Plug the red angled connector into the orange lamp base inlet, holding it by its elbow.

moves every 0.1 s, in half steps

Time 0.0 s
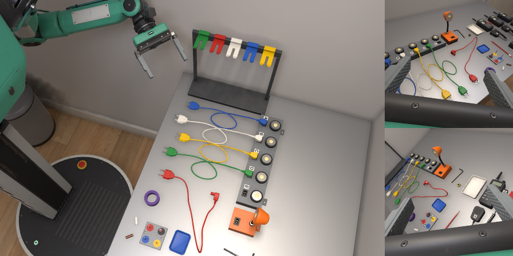C563 R468733245572546552545526415110e338721232 L481736423548540422414505450110e363735464

R498498500 L498498500500500500490
L501500496501500496500
L507502486505500486488
L515504467509500477500
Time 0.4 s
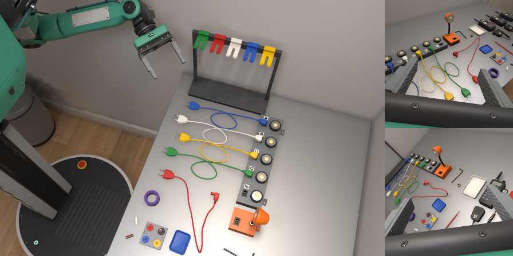C563 R468733245572547552545526415110e338721232 L482737421550539423414512450090e363736463

L524506447513500470490
L533508428514500466500
L539510416516500463490
L541512409517498463500
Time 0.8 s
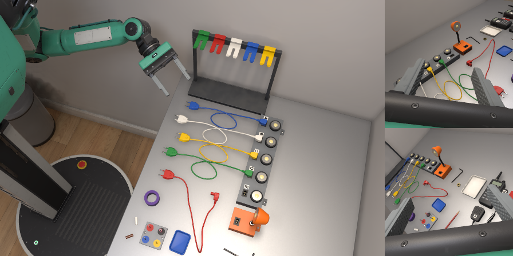C563 R468733245572547552545526415110e338721232 L490739405559533427421539453070e366742453

L541512409518498465500
L539512410518498467500
L541514409520496466500
L541514409520496466500
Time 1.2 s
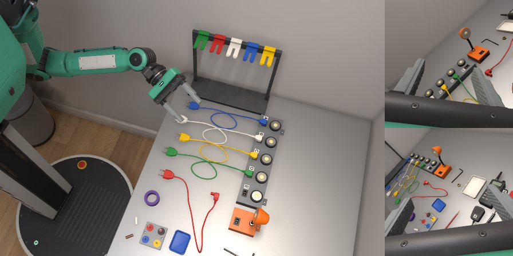C563 R468733245572547552545526415110e338721232 L499742385569527432435564459070e371747438

L541512409522496466500
L541512409523494467500
L539512410523494467500
L539514408523494469500
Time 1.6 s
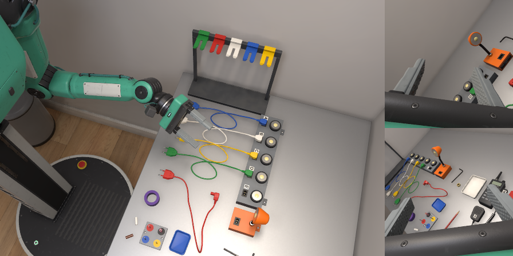C563 R468733245572547552545526415110e338721232 L508745366577520439454584470070e376750423

L540514412523492469500
L539512416523492469500
L533510426526492471500
L526508446526492473500
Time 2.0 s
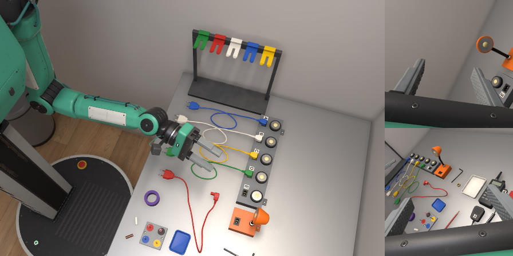C563 R468733245572546552545526415110e338721232 L517747348584512447476596484070e382751410

L516504467526490473500
L507502486536494470500
L501498498549500467500
L501498504566506461500
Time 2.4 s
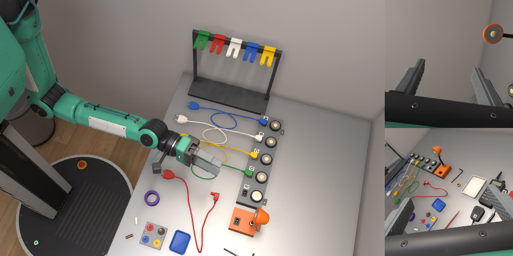C563 R468733245572546552545526415110e338721232 L518748345587508452499599515070e384750406

L501498504583510454500
L499500504593510450500
L499498502594510448500
L498498500594510446500
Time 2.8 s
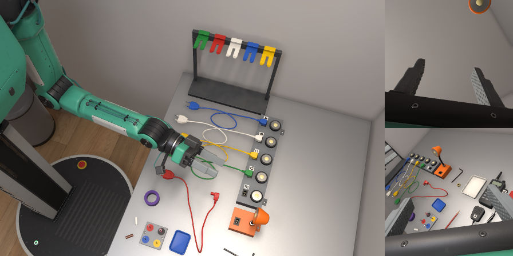C563 R468733245572546552545526415110e338721232 L518748345587509451534562571070e388751415

L499498502596510445500
L499500504594510448500
L499498504594510448500
L499498502594510446500
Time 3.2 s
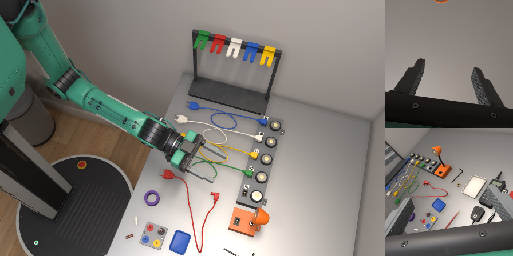C563 R468733245572546552545526415110e338721232 L518748345587509451549486586070e393752423

L499498502594510446500
L500498502596510445500
L500498502596508445500
L499498502596508445500e558486558
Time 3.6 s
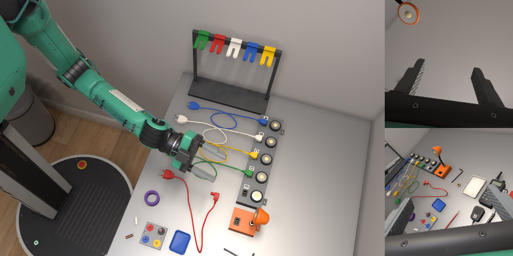C563 R468733245572546552545526415110e338721232 L518748345587508452534418547070e400750433

L499498502594510448500
L499498504587510451500
L500498502572508459500
L501496498547506464500
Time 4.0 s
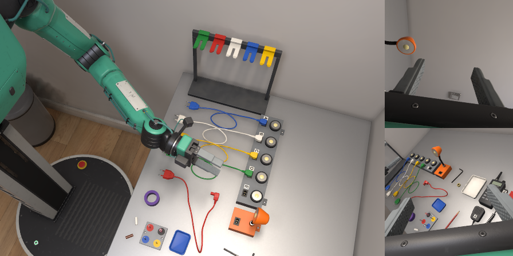C563 R468733245571547552545526415110e338721232 L519748345587508451503401490070e414746446

L506492490518510467500e470516464
L509492485500512469500e428532417
L508500484499514478500e439526414
L509510479503514487500e516500484
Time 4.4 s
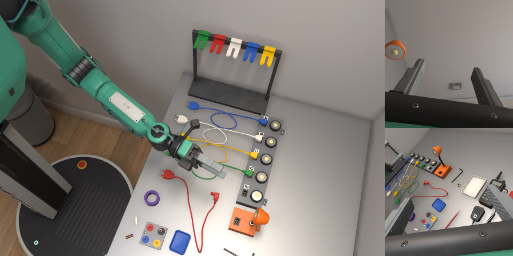C563 R468733245572546552545526415110e338721232 L521747341582493444483402487070e405750434

L514506480505512486500
L520504483504516484500
L525508469509524487500
L530512453516532492500
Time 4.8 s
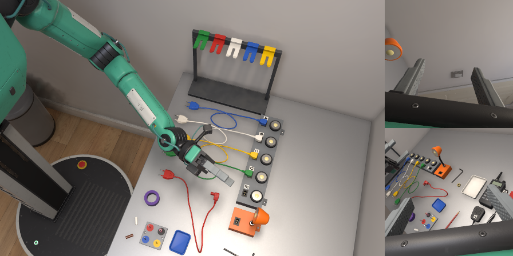C563 R468733246571547552545526415110e338721232 L525750335573490432472405484070e426743444

L532514447523534494500
L532516453526532496500
L527516458529530499500
L523516467531526500500
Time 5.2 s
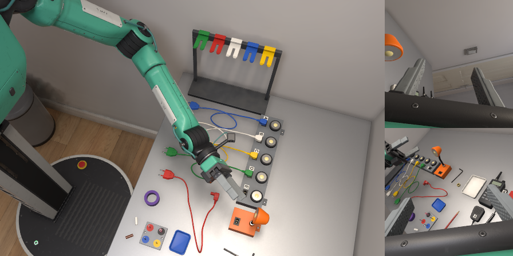C563 R468733245572547552545526415110e338721232 L532754325556503417465410473070e452728446

L515514476534522504500
L508510484538516505500
L502508491540510504500e498508482
L495508497540506502500e476530477
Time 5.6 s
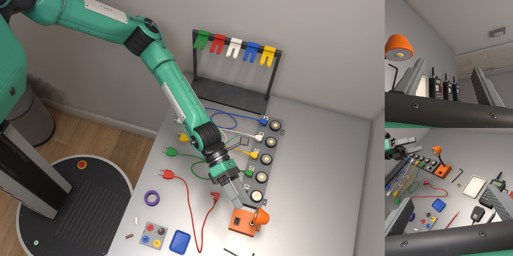C563 R468733245571547552545526415110e338721232 L535757322547528416464419453070e459723445

L495504505540502502500e475530475
R499498502 L493502512540500502500
L490498519540498502500
L487496522539498500500
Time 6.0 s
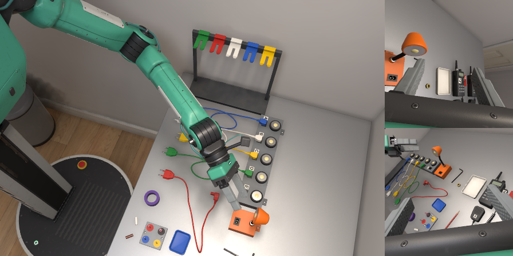C563 R468733245572546552545526415110e338721232 L533757324546551428466435432070e455728441

L486494528541498500500
L485492531541498500500e529474501
L482490533540498502500e533470502
L482490533540498502500e530472497
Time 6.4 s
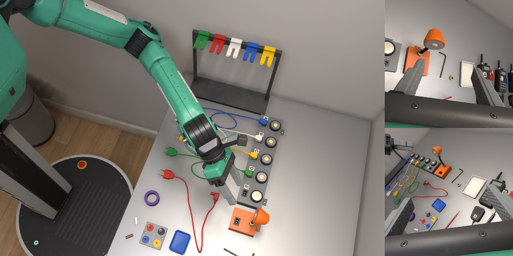C563 R468733245572546552545526415110e338721232 L530756331547570447467458415070e459724442

L480492534540500502500
L482490533540500502500
L482490533540500504500
L483490531540500504500
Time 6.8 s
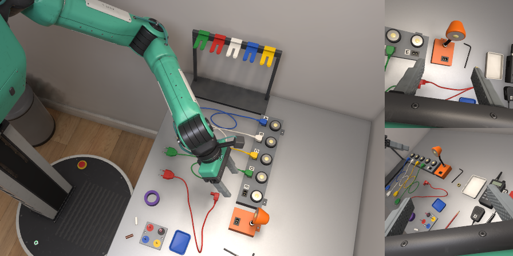C563 R468733245572546552545526415110e338721232 L526754338546584470468483407070e465719440

L484492529540500504500
L485492524538500505500
L490494519530500505500
L493496512519502503500
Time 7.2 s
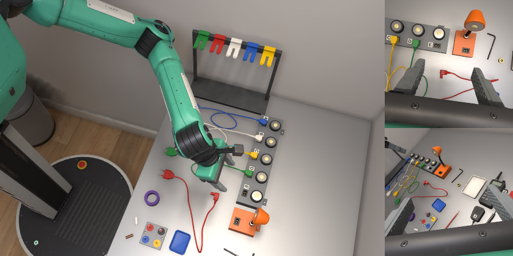C563 R468733245572546552545526415110e338721232 L524753342543590491469506405070e470715434

L496496507511500501500
L497498505
hold
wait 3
L499496502
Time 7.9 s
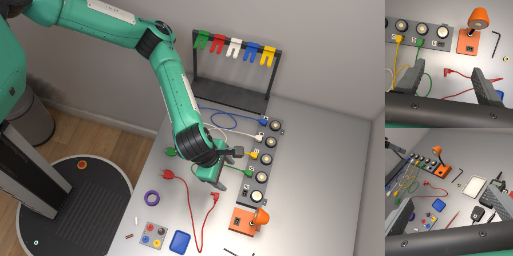C563 R468733245572547552545526415110e338721232 L524753342543590494469508405070e471714433

L497496505
hold
hold
hold
R499500502 L499500502
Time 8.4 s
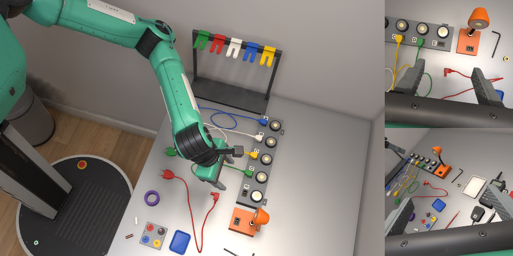C563 R468733245572546552545526415110e338721232 L524752343543590494469508405070e470714433

R499506502e504510501 L499506502e501508498
R499518502e504522501 L499518502e501520498
R499530502e504536499 L500532502e501534498
R499540502e504544501 L500542502e501542498
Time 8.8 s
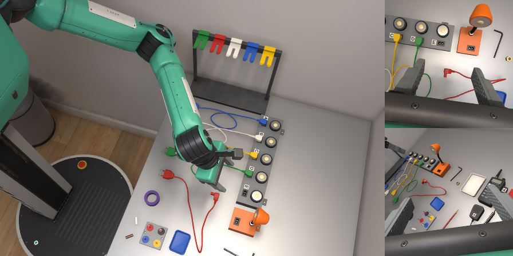C563 R468739245572547552545526415110e338725232 L524758343543590494469508405070e471718433

R499550502e505548503 L498550500e500546498
R499552502e505548503 L499552502e498546499
R499546502e504546501 L499546502e500546498
R499544502e504546501 L499542502e500544498
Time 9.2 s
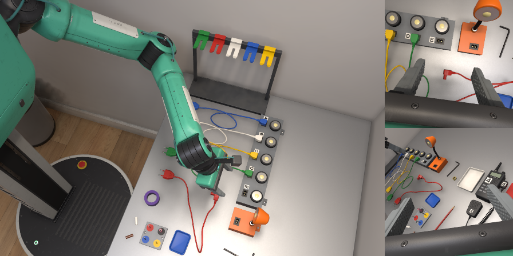C563 R468749245572546552545526415110e338735232 L524769343543590494469508405070e470728433

R499540502e504544501 L499540502e501542498
R499538502e504542501 L499540502e501542498
R499538502e504542499 L499540502e501542498
R499540502e504544499 L498540500e501544496
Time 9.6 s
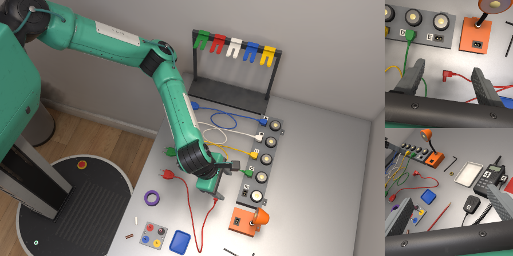C563 R468758245572546552545526415110e338744232 L524778343543590494469508405070e470737433

R499540502e504544501 L498540500e501544496
R499542502e504544501 L499542502e500544498
R499540502e504544501 L499540502e500542498
R499538502e504542501 L499540502e501542498
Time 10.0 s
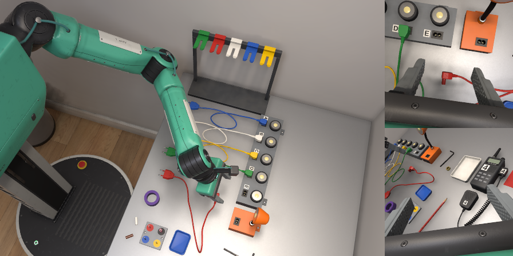C563 R468768245572546552545526415110e338753232 L524787343543590494469508405070e470746433

R499538502e504542501 L499538502e501542498
R498534500e504542499 L499534502e501540498
R498524500e505536497 L499524502e503536497
R499510502 L500512502
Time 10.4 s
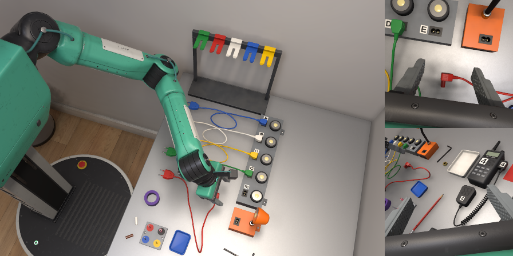C563 R468774245572546552545526415110e338761232 L524794343543590494469508405070e470754433

hold
R499498502
hold
hold
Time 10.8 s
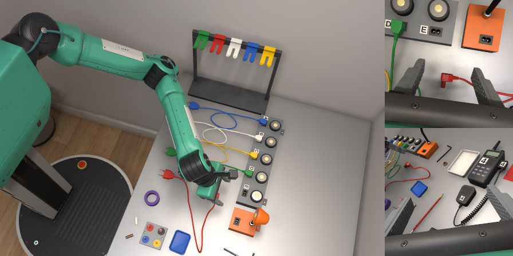C563 R468774245572546552545526415110e338762232 L524794343543590494469508405070e471755433

L498502500499500504500
L496504501500500510500
L497506503504498516500
L497510503505496521500
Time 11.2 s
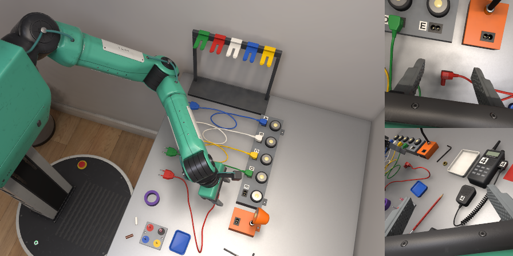C563 R468774245572547552545526415110e338762232 L524795343535594496469507405070e471755432

L497516503505494528500
L497518505506492533500
L497518505507494535500
L495516503507494535500
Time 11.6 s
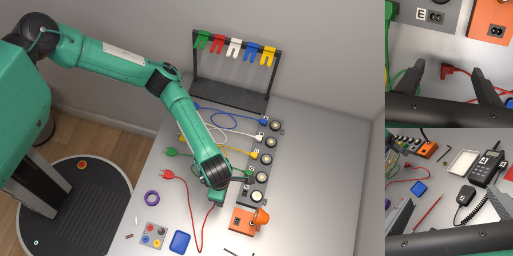C563 R468774245572547552545526415110e338762232 L523799343511599501472504404070e473753425

L495518503506494533500
L495516503506494533492
L495516503507492535500
L495516503507492535492
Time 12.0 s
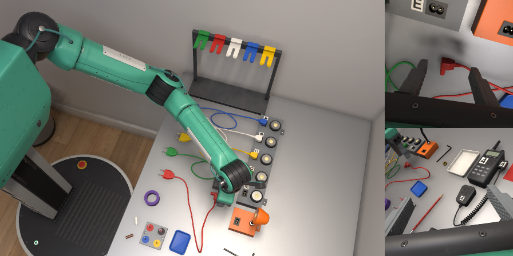C563 R468774245572547552545526415110e338762232 L522803344485599506477502403054e475751417

L495516503506494533500
L495516503506494533491
L497514503506494533500
L497514503506494533494
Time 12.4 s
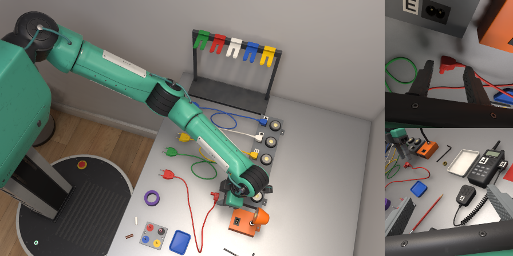C563 R468774245572547552545526415110e338762232 L522806344461591509481501402039e476747405

L497514503505494530500
L495510503506496525500
L497506503504496517500
L497502503502498510500
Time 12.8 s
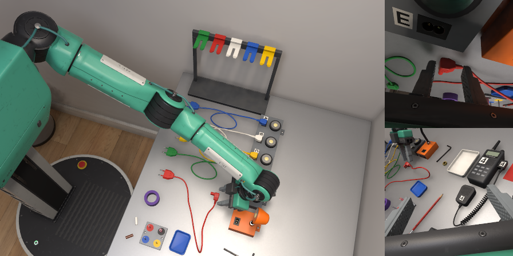C563 R468775245572546552545526415110e338762232 L522809344445583510485501401039e477740391

L497500505501500504500
L497498505500500502497
L497498505500500500497
hold
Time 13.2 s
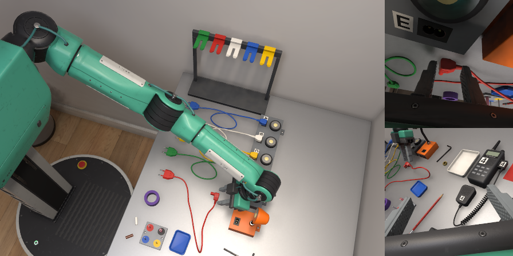C563 R468774245572546552545526415110e338762232 L522809344444582510484502401036e477738388

hold
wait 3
L495496503
hold
L495496505
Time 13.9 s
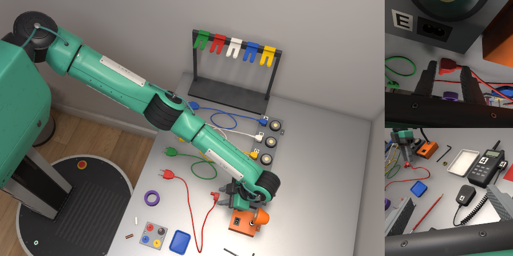C563 R468775245572546552545526415110e338762232 L521809344444582510484502401036e477739389

hold
hold
hold
L493502504
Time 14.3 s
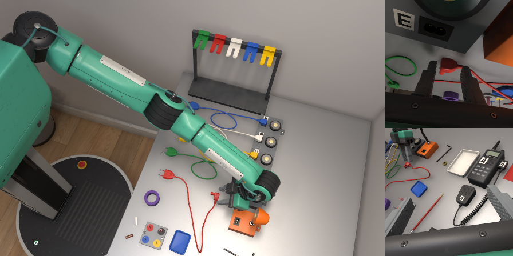C563 R468774245572546552545526415110e338762232 L521809344444582510484502401036e477739389

L491508504
L489510505498498500500
L489508505
L491506504
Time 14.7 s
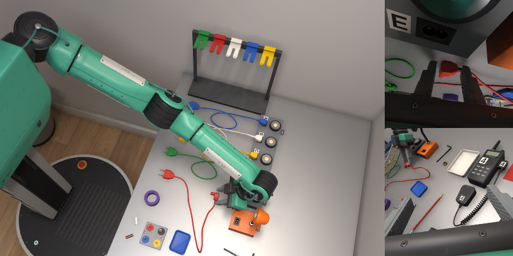C563 R468774245572546552545526415110e338762232 L520811345444582509485501401036e477741391

hold
hold
L499496502500500500464
hold
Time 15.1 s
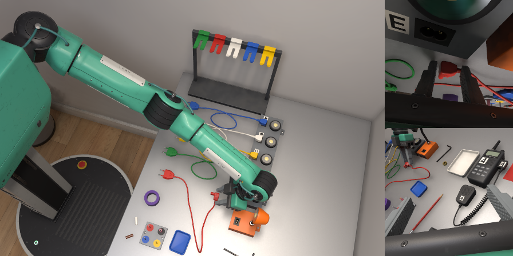C563 R468775245572546552545526415110e338762232 L520812345444582509485501401026e476741391

hold
hold
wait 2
L495490505
L496480507498502499500
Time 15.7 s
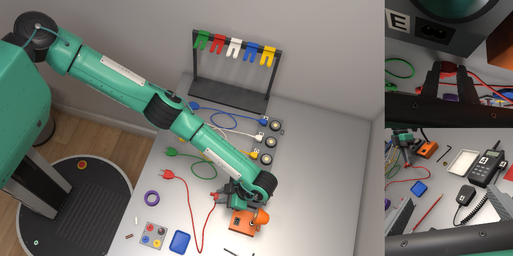C563 R468775245572546552545526415110e338762232 L520811345444582509485501401024e477742392

L498478509490508494500
L500484506484512492500
L500490502477518489500
L501492498474522488500
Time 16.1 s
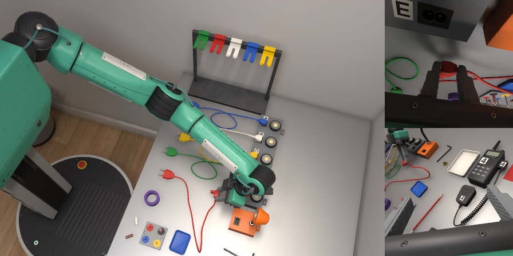C563 R468774245572546552545526415110e338762232 L520808345450586505476492403024e477746401

L501496498474524486500e494522533
L501496498474522486500
L501496498472522486500
L502494500472522486500
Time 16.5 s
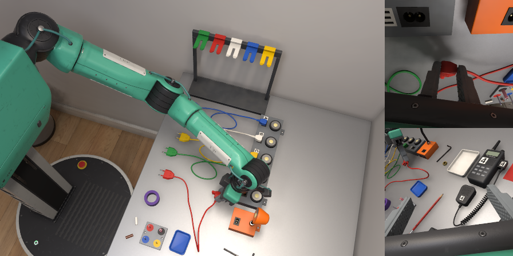C563 R468774245572546552545526415110e338762232 L520807344459591496458478412024e475750410

L502494500472522486500
L501494496474524486500
L503492495474524486500
L501492496474522486500
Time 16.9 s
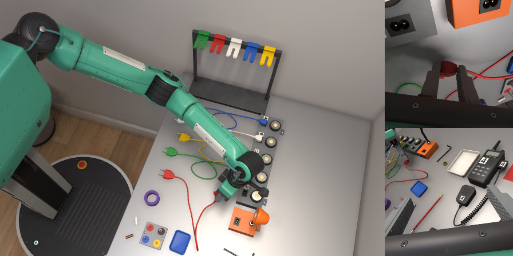C563 R468774245572546552545526415110e338762232 L521806343467593485441467426024e474753417

L501494496472522486500
L500494494472524486500
L502492493472524486500
L502492491474522486500
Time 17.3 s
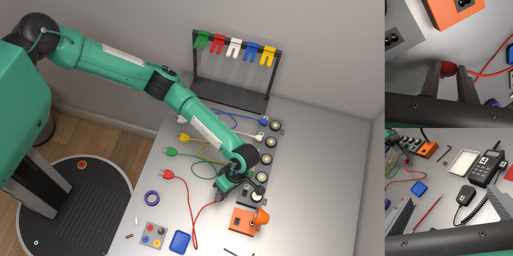C563 R468774245572546552545526415110e338762232 L522805341473592472426461445024e472755424

L501492489474522486500
L500492490472522486500
L500490490472522486500
L501490489474524486500
